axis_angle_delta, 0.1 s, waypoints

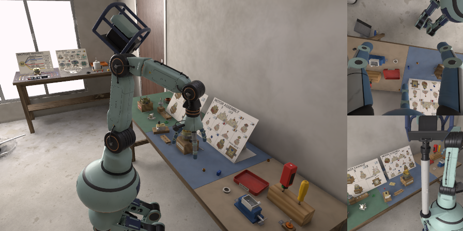R 287 -192 314, 0 0 -100, 0 100 0, 142, tips 0 -82 147, 71 41 147, -71 41 147. Base. Camera 95 -1024 865, 12 89 -43, 99 -13 1

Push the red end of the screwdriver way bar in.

position: 0.0 -0.1 0.0; rotation: 0.65 0.76 0.00 0.1
base: 1.4 -1.7 0.1
